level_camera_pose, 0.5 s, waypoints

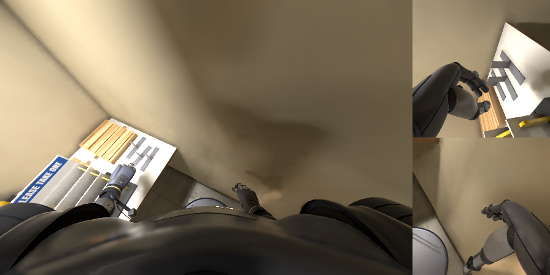R 140 686 60, -11 99 -6, -9 5 99, 96, tips 15 -12 123, 21 106 124, 4 106 125, -13 107 122, -28 104 102. L -380 649 183, -53 74 41, -52 10 -85, 14, tips 14 -33 125, 24 -61 125, 6 -61 125, -10 -40 65, -22 -40 58. Base. Camera 1585, 0 87 50, 100 0 0
R535671265489599494491505599096t500500500i500500500m500500500r500500500l500500500 L405662296447574541448510415014t500500500i500500500m500500500r500500500l500500500 B500500500

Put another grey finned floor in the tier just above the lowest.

R535672265 L419673323438571535454504411017t501502500i500498500m500498500r500500501l501501501
